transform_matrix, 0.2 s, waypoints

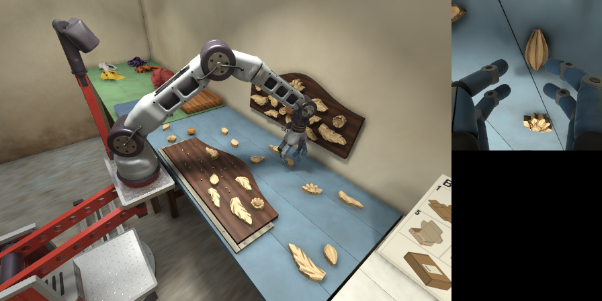R 891 -315 62, -1 0 -100, 94 -35 -1, 45, tips 19 -30 146, 18 31 147, -18 30 147, -18 -31 147. Base. Camera 203 -753 669, 47 64 -60, 81 -58 1
matrix: 0.350 0.937 -0.007 0.891 0.937 -0.350 0.004 -0.315 0.001 -0.007 -1.000 0.062; gripper: 0.045; thumb: 0.019 -0.030 0.146; index: 0.018 0.031 0.147; middle: -0.018 0.030 0.147; ring: -0.018 -0.031 0.147
base: 0.000 0.000 0.000

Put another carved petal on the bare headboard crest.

matrix: 0.374 0.927 0.003 0.906 0.927 -0.374 -0.004 -0.317 -0.002 0.004 -1.000 0.060; index: 0.018 0.030 0.147; middle: -0.018 0.031 0.147
